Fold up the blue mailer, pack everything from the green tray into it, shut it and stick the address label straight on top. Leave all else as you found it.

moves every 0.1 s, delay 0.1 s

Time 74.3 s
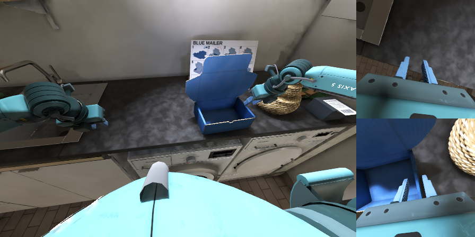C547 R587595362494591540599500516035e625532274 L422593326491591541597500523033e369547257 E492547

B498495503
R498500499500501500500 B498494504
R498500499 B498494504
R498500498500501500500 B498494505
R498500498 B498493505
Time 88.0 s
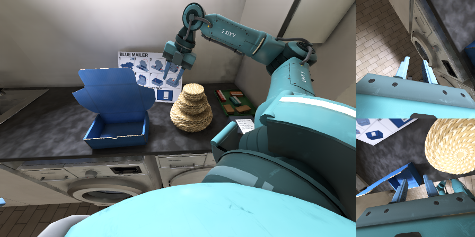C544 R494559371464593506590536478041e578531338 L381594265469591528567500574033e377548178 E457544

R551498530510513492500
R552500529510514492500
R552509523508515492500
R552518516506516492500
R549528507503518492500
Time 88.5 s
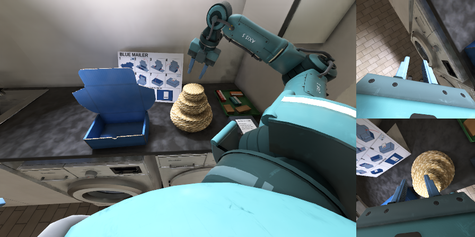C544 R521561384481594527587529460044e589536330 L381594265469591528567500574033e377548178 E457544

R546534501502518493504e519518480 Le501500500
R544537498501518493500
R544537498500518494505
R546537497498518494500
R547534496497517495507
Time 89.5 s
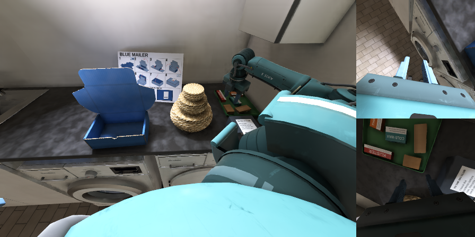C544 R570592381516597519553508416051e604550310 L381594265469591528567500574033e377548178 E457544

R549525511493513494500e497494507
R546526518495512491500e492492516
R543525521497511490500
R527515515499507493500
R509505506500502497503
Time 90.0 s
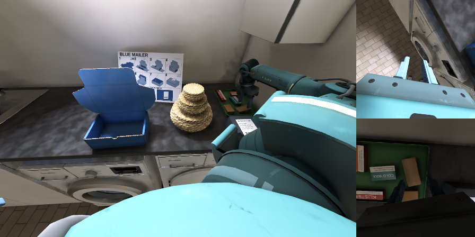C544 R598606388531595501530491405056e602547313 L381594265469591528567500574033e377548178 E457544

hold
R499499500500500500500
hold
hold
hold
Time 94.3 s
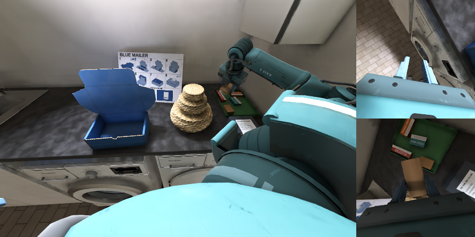C544 R561578386518590540568518429043e603549312 L381594265469591528567500574033e377548178 E457544

R453468497499483506500
R452468497499483506500
R452469497499483507500
R451471495498483507500
R450476491496483507500
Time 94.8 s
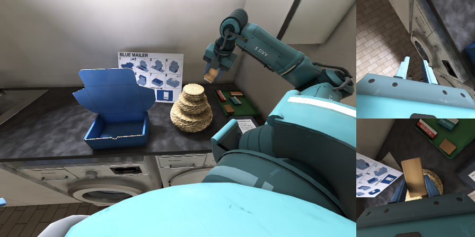C544 R536561384494591541584526453043e597543322 L381594265469591528567500574033e377548178 E457544

R449483486495483508500
R449493479493485508500
R450501473491486508500
R451507470489487507500
R452510469489488507500
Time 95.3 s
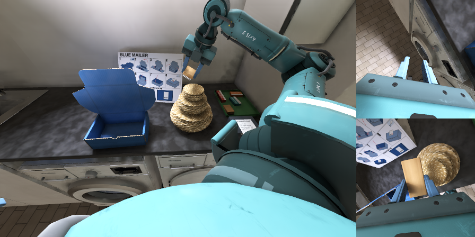C544 R509556375472593525590534474043e588535331 L381594265469591528567500574033e377548178 E457544

R452510468489488508500
R452510467489487508500e482490511
R452509468489487507500
R453509469489488507500
R453512472491489505500
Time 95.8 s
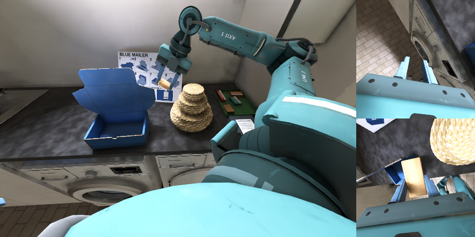C544 R483560358457590499590542487043e578530338 L381594265469591528567500574033e377548178 E457544

R452515476494491502500
R452519484500493498500
R453523491505496494500e449487514
R454526498509498490500
R455527502512499488500
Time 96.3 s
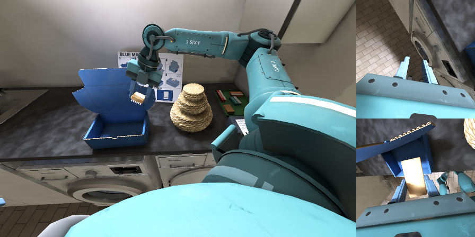C544 R457570349461592491592539497043e557526346 L381594265469591528567500574033e377548178 E457544

R455528503513500488500
R455528503514500488500
R455528504514500487500
R456528504514499487500
R456528504514499487500
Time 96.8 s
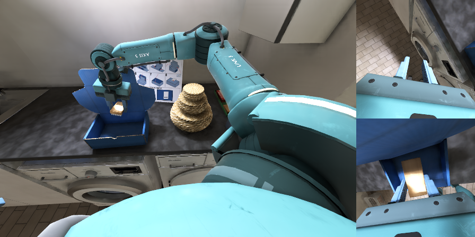C544 R434584351484598512599516505043e521522347 L381594265469591528567500574033e377548178 E457544

R457530505513500488500
R464536504511500490500
R472543504509500492500
R485549503506500496500
R494550502
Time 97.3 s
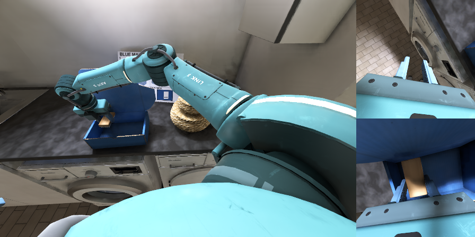C544 R415603352503596529600495507043e489531333 L381594265469591528567500574033e377548178 E457544

R500537503501500500500
R501521502
R500511501
R500510500501500500515
R500506500501500500512
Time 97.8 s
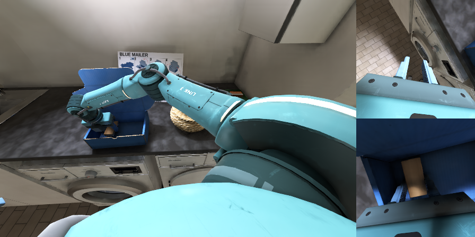C544 R414618352503595531600495507044e484541330 L381594265469591528567500574033e377548178 E457544

R501502500500500500500
R501500501
hold
hold
hold
R500476500
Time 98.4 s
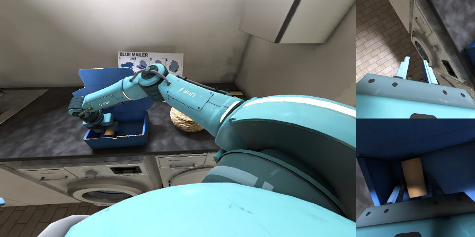C544 R414619352503595531600495507055e484542330 L381594265469591528567500574033e377548178 E457544

R502453500
R507441500497500503500e518461513
R516446500494500505503
R526451501490500508500
R534458500487500510500
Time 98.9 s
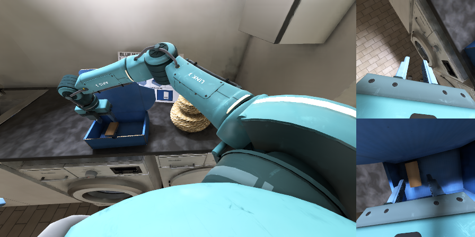C544 R418598353499596528600499507059e492529335 L381594265469591528567500574033e377548178 E457544

R539462500485500512500
R540465499485500513500
R540466499484500512500
R540465500484500512504
R541465501484500512500
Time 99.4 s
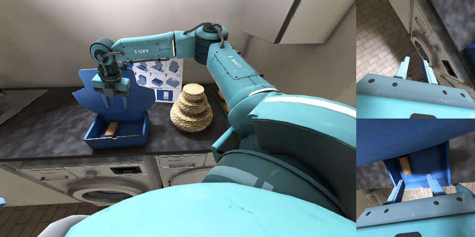C544 R437578352478597503597522504058e524522347 L381594265469591528567500574033e377548178 E457544

R542465501485501513500
R544468504488503511500
R547472508491506509503
R550480514496510506500e554506487
R552488519501513503500e552505483
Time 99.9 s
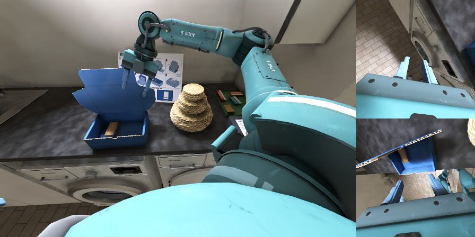C544 R459561354457589484590542493065e556526347 L381594265469591528567500574033e377548178 E457544

R553492522505516500500e549510481
R554494523506517499500
R554495524507518498500
R554496525507518498504
R553495525507518498500
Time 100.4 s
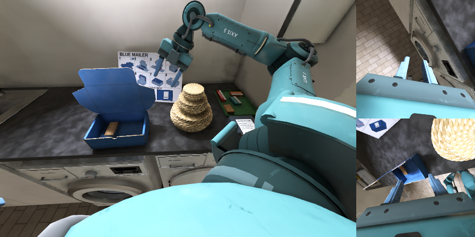C544 R488556364453588504584546471065e580532336 L381594265469591528567500574033e377548178 E457544

R555496525508518498500
R555498524508518498500
R556502523507518496503
R554511520506517493500
R552522517505516490500e515517480
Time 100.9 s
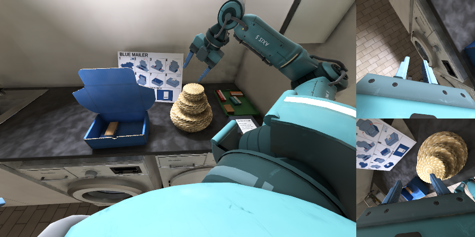C544 R517555376462588529573548451072e595541324 L381594265469591528567500574033e377548178 E457544

R550530514504516488500
R547534512503515487504
R547537511502514487500
R546536512502514487503
R546536514501515487500
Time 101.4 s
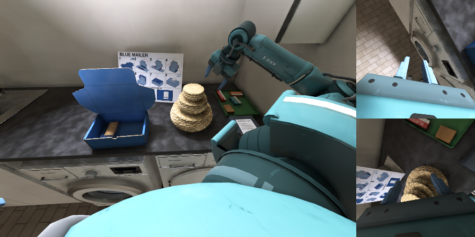C544 R544570383491590542566537435076e602547314 L381594265469591528567500574033e377548178 E457544

R545535517499515488503
R544534521497516490500e499498502
R542533525495517493503e493496512
R540532528494517494500e489494518
R539531529493517496504
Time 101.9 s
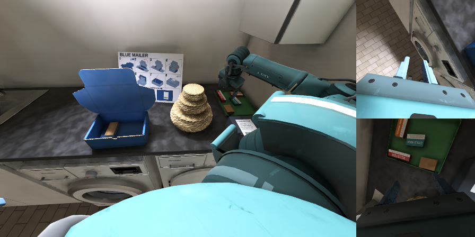C544 R568589393520591536551522417085e603546313 L381594265469591528567500574033e377548178 E457544

R538527531493516498500
R539527531492515500504
R535523529493513502500
R532520527494512503500
R524514522496509503500
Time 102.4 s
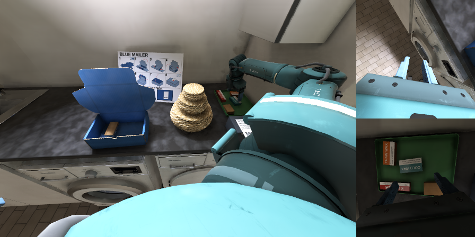C544 R587602406531593518528509404093e593541326 L381594265469591528567500574033e377548178 E457544

R511507512498505502500
hold
hold
hold
hold
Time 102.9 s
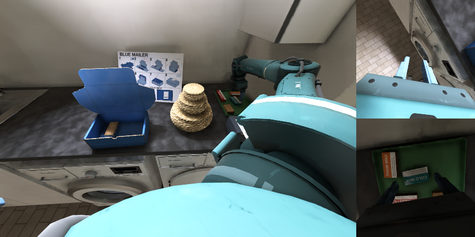C544 R596607413530595510517505402093e585540333 L381594265469591528567500574033e377548178 E457544

hold
R499499501
hold
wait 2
R501513501500500502500
R502524502499500504500
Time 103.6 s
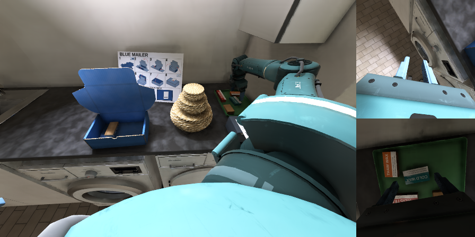C544 R595607413530595510517505402093e585540334 L381594265469591528567500574033e377548178 E457544

R502524501
R500517501
R500514500
R500512500
R500508500
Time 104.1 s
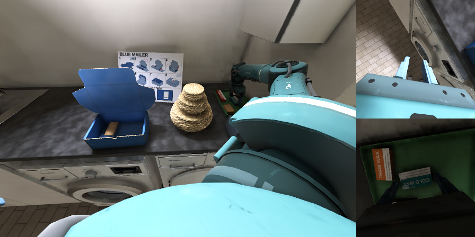C544 R596617414527596509517505402093e581542336 L381594265469591528567500574033e377548178 E457544

hold
hold
R500500500500500500460
R500500500500500500460
R500500500500500500460
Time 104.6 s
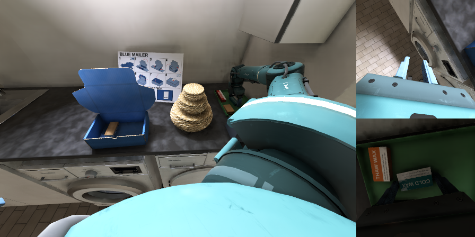C544 R596619414527596509517505402088e581543337 L381594265469591528567500574033e377548178 E457544

R500500500500500500460
R500498500500500500490
R500487500500500500490
R500475500500500500490
R500469500
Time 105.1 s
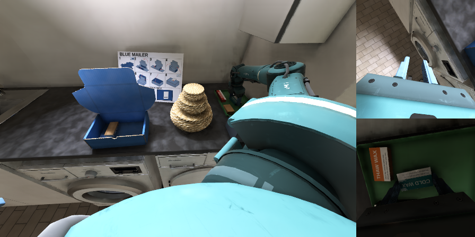C544 R596617413527596509517505402079e581542336 L381594265469591528567500574033e377548178 E457544

R500470500
R500481500
hold
hold
hold
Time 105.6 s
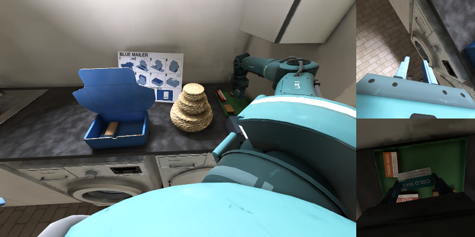C544 R596605413526596509517505402079e584540334 L381594265469591528567500574033e377548178 E457544

hold
R485496492503495498500
R470491484506491495500
R462486479507489494500
R459484476507488494500
R458481475507486496500
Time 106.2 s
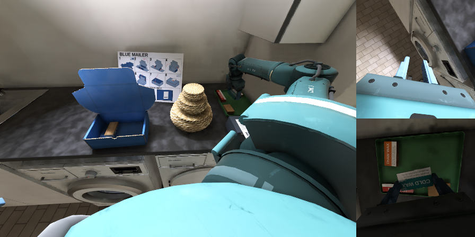C544 R588603409530594516525509404079e592541327 L381594265469591528567500574033e377548178 E457544

R459477474507485498500e514508482
R462471474506485502500e513509483
R465466475505485505500e512511483
R467462475503485507500
R467462475502484509500
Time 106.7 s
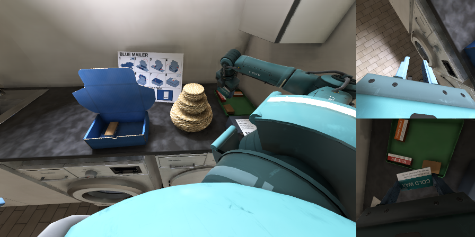C544 R565589396524590537552521417079e600545317 L381594265469591528567500574033e377548178 E457544

R465462476501484510500
R463463478500485510500
R460464480498486511500
R457466481496486512500
R455468481495486512500
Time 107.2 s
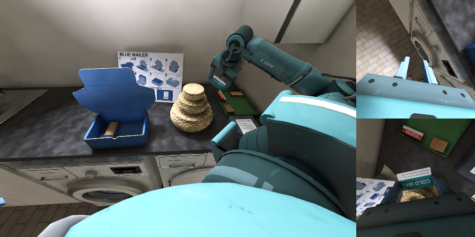C544 R545570384496591542567533433079e601546315 L381594265469591528567500574033e377548178 E457544

R454468482495487512500
R453470481494487512500
R452474480494486511500
R450482479494485509500
R448493478494484506500
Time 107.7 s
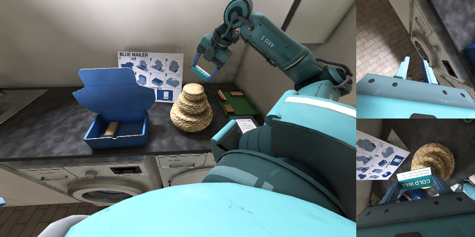C544 R521554374468590529573543447079e595541324 L381594265469591528567500574033e377548178 E457544

R448502478494484504500
R450509477494484502500e477484517
R450512477494484500500
R450512477494484500500
R451515477495485499500
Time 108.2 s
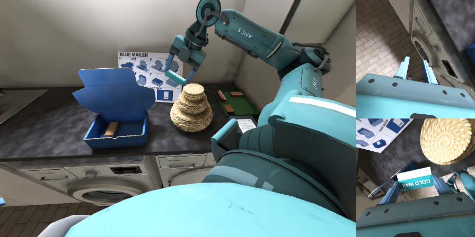C544 R494555363457590508583543465079e583532334 L381594265469591528567500574033e377548178 E457544

R453517478497486498500
R456522479500488496500e463486516
R459527481504490494500e458488515
R463531483508492492500e456490513
R465535483511494490500
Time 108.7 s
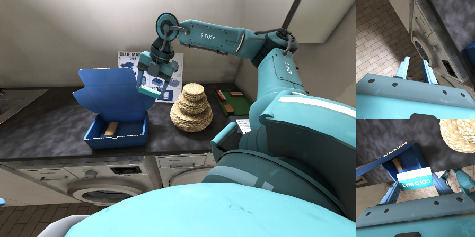C544 R469565352463593496592536485079e564525344 L381594265469591528567500574033e377548178 E457544

R467537484513495489500
R468537484514495488500
R468537485513495488500
R468538485513495488500
R472541486511496490500e442505493
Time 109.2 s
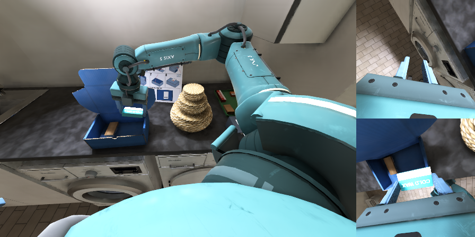C544 R451585344484598514599517501079e534522348 L381594265469591528567500574033e377548178 E457544

R478545489509497493500e451509491
R486549493506498495500e463518493
R493552497e478524497
R498544499
R501527500
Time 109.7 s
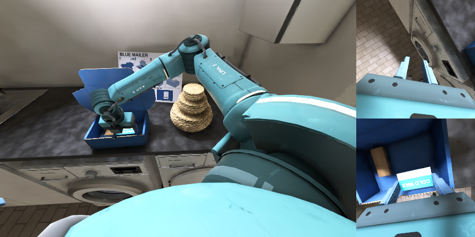C544 R441609339495596527600503507079e511529345 L381594265469591528567500574033e377548178 E457544

R501514500
R500510500
R500508500500500500514
R500504500500499500512
hold
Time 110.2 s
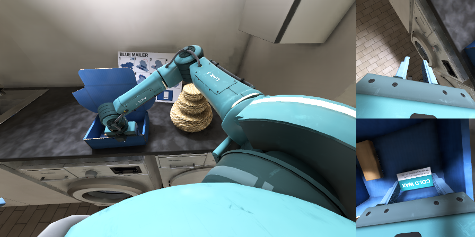C544 R441619339495596527600503507083e509534345 L381594265469591528567500574033e377548178 E457544

R500500500500500500500
hold
hold
R501476500
R501453501
R504441503498501502500
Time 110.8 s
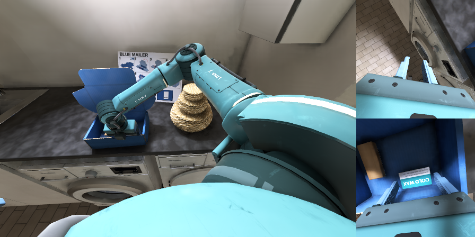C544 R441613339495596527600503508091e510533345 L381594265469591528567500574033e377548178 E457544

R510445505496502505500
R516448509492503508500
R521452511489504511500
R524454513488505513500e558492504
R526456514488505514500
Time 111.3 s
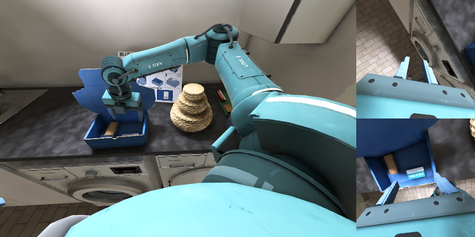C544 R448585343482597515598518501091e529522348 L381594265469591528567500574033e377548178 E457544

R526457514487505513500
R526458514487505513500
R528459515488506513500
R533462515489508512500
R540470516491512508500
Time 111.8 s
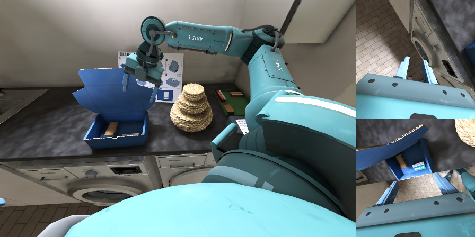C544 R463563350458591498590541485091e558524346 L381594265469591528567500574033e377548178 E457544

R547479516493515504497
R553488515496517500500
R555495514498518498500
R556498515499519497500
R557499515499520496500
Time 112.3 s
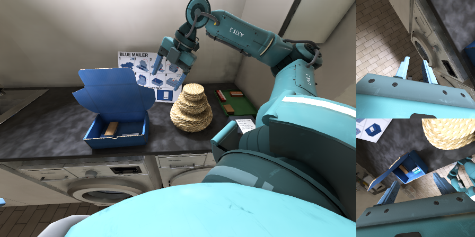C544 R489554357453588503579543456088e581531336 L381594265469591528567500574033e377548178 E457544

R557503516500520495500
R557508517500518493500
R556515519501517490500
R553521520503516488500e514515483
R551525520504515486500e512516484
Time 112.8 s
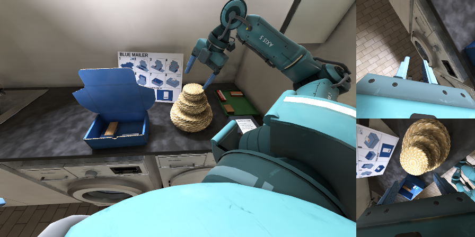C544 R519558366467593516565535432088e595541324 L381594265469591528567500574033e377548178 E457544

R551527520504514485497
R550528521504513485500
R549531521503514485500
R546534522502515487500
R541537522500515488500
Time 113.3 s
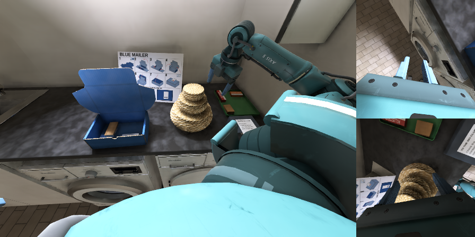C544 R546573376497597526554524419085e601547316 L381594265469591528567500574033e377548178 E457544

R537541523498516489500
R532543523496517491500e495496508
R531544523495517493497e492496512
R533542521493517494500e490496514
R536540520492517496500
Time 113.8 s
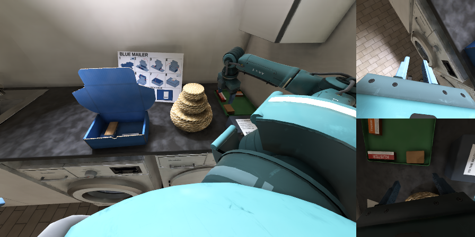C544 R566595387519597516530510405082e601545316 L381594265469591528567500574033e377548178 E457544

R535535517492516498500
R523522511494510499500
hold
R500500501
R499499500501500500500
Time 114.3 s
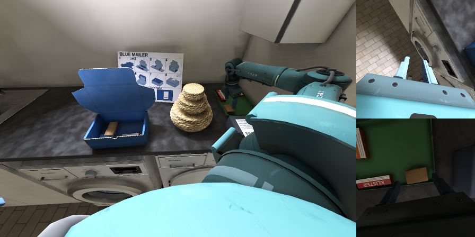C544 R578606392524597502512499401082e596543323 L381594265469591528567500574033e377548178 E457544

hold
hold
R498513501
R497525501
R498525501
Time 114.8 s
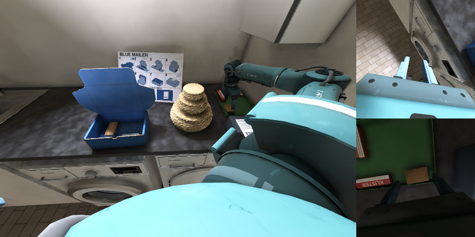C544 R577610392524597503512500401082e596543323 L381594265469591528567500574033e377548178 E457544

R499518501
R500515500
R500513499
R500509499
hold
